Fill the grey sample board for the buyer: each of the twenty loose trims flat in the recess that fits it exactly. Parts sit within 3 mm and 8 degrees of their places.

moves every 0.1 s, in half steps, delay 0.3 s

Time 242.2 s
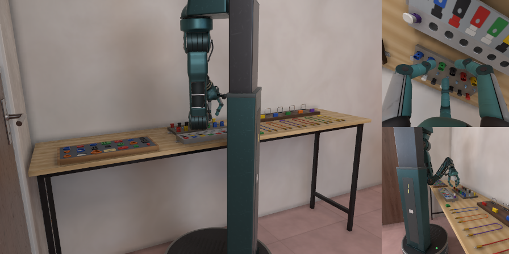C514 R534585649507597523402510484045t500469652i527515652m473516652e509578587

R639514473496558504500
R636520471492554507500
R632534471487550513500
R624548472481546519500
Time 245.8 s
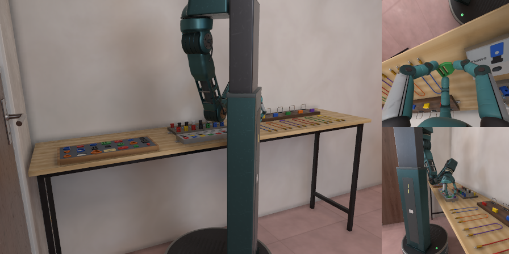C514 R577589640514598514412506547036t500474652i523513652m477513652e522575596

R363494521504448496500
R361498519502444498500
R359500515502442500500
R360500511500440500500
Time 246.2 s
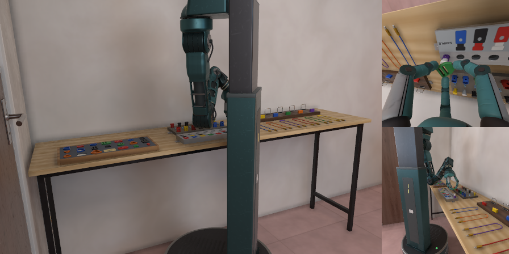C514 R549584645516595526402512517036t500474652i523513652m477513652e510578587

R360500507498440500500
R360500503498438500500
R360500497496436500500
R359500489496436498500
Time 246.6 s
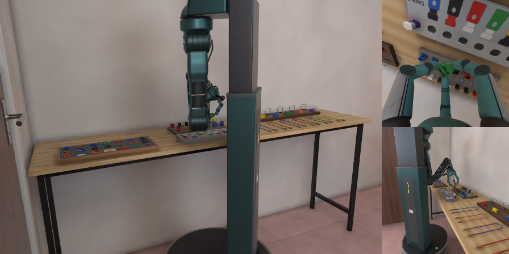C514 R520584648506595531404514477036t500474652i523513652m477513652e506579580

R360500481494438498500
R362500473494438498500
R363500465494438496500
R365500457494438496500
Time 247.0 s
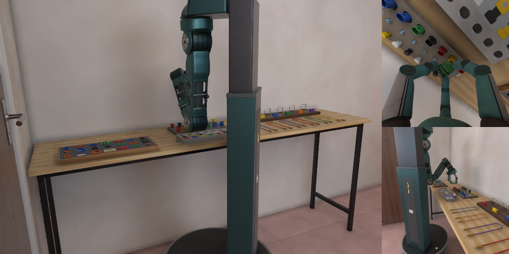C514 R491584647495596529423514438036t500474652i523513652m477513652e503579580

R368500448494438496500
R374500438494440496500
R377500430494442494500
R381500422494444494500
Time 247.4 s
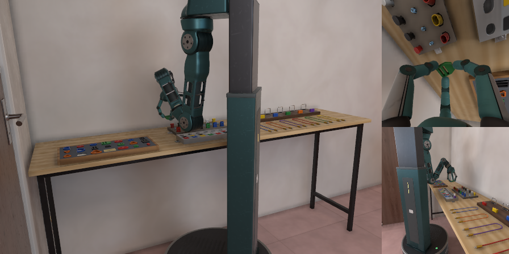C514 R464584639487597520457513411036t500474652i523513652m477513652e496578582

R384500415496444494500
R390500409496446494500
R396500405495448492500
R399500400495450492500
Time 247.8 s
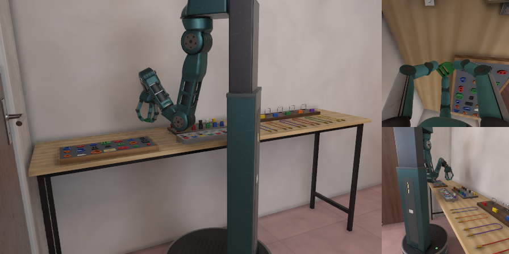C514 R439584624486598511496511401036t500474652i523513652m477513652e487576582

R403500396497450492500
R407502392498452494500
R409502388498454494500
R413506387497458492500
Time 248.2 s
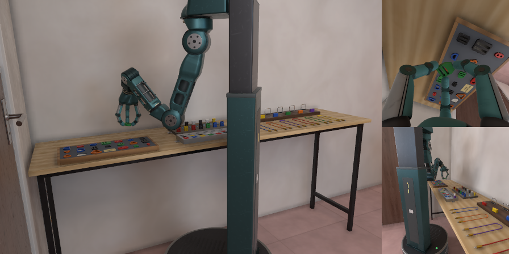C514 R418583604489599504532508406036t500474652i523513652m477513652e475573577

R415508387497460492500
R419516387498462494500
R419524387500464494500
R432536404500472494500
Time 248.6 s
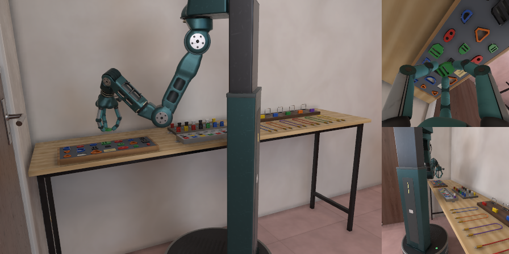C514 R400584582495600501560504420036t500474652i523513652m477513652e464567569

R451548429500480496500
R473544460498488500500
R489524483
hold
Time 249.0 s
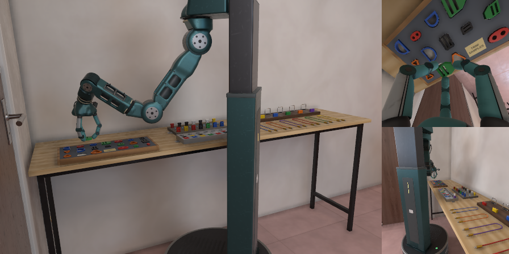C514 R385590561500600500577500436036t500474652i523513652m477513652e456561562

R500500500500500500500
hold
hold
R500516500
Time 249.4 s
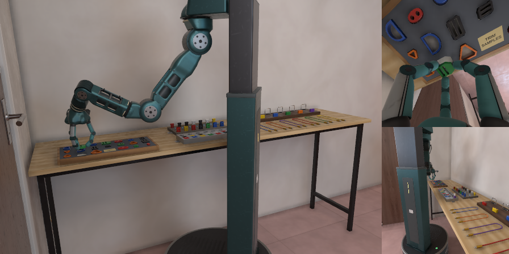C514 R383594557500600500579500439036t500474652i523513652m477513652e456561561

R500532500500502500500
R500534500
R498524500
R498514500
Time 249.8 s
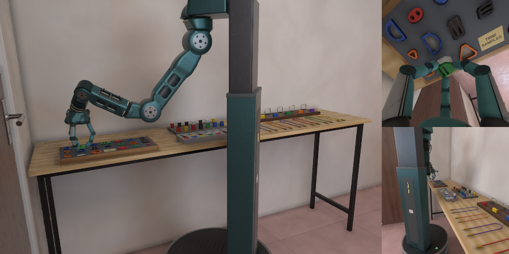C514 R383597557500600500579500439036t500474652i523513652m477513652e457562561

R500508500
hold
hold
R500500500
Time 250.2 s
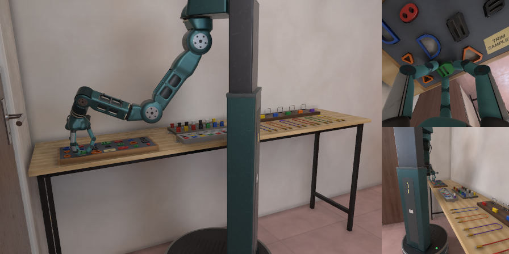C514 R382601557500600500578500438036t500474652i523513652m477513652e458562561

hold
Ri500499500m501499500
Rm500499500
Rt500499500i501500500m499500500
Rt500498500i501501500m499501500
Rt500497500i502501500m498501500
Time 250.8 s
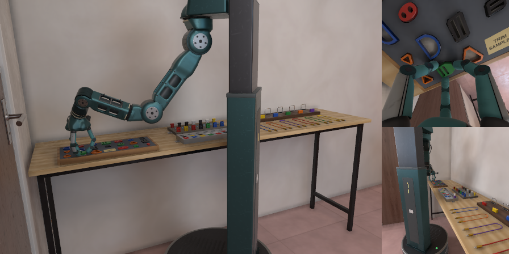C514 R382601557500600500578500438036t500474652i523514652m477513653e458562561

Rt500497500
hold
hold
R500498500
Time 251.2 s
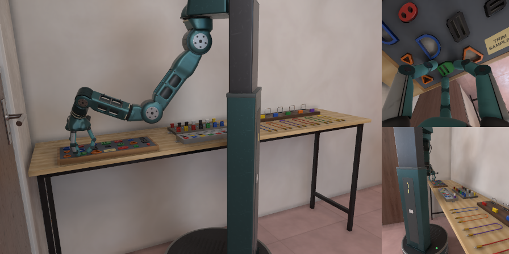C514 R382601557500600500578500438042t500471652i525515652m475514653e458562561

R500490500
R500484500
R500486500
hold
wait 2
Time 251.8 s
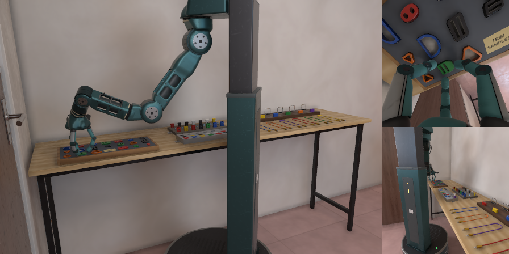C514 R382599557500600500578500438042t500471652i525515652m475515653e457562561

R500494506500494500500t500495500i505503500m495503500
R499488512500488500500t500489500i510506500m490506500
R497474518500482500500t500484500i514508500m486508500
R497460522500478500500t500483500i515509500m484509500
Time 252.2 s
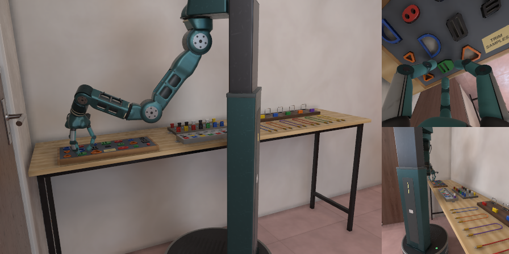C514 R382599557500600500579500439044t500470653i526515652m474515653e457562561

R496444526500476500500t500486500i513507500m487507500
R496436526500474500500
R496436526500474500500
R498444526500474500500
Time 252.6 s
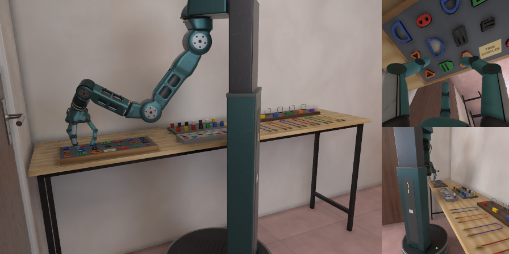C514 R382591562500600500587500452082t500450653i542524653m458524653e456561564

R498460524500476500500
R497476520500480500500
R499490510500488500500
hold
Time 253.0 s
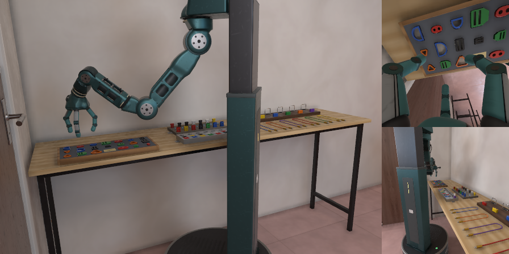C514 R381579567500600500595500468090t500447653i546527653m454526653e452559567

R500500500
hold
hold
hold
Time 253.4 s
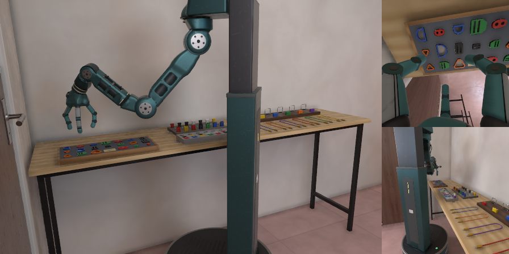C514 R381578568500600500596500474090t500447653i546527653m454526653e452558568

hold
hold
hold
hold
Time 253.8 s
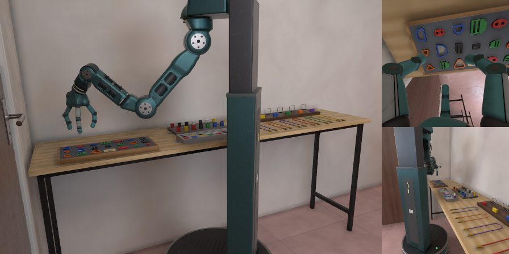C514 R381578568500600500596500473090t500447653i546527653m454526653e452558568

hold
hold
hold
hold
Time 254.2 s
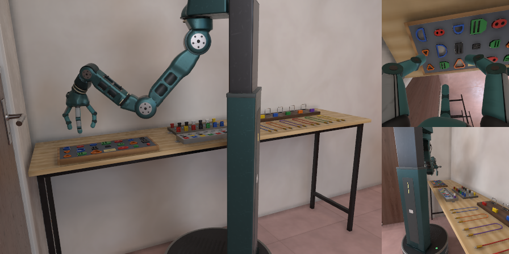C514 R381578568500600500596500473090t500447653i546527653m454526653e452558568

done
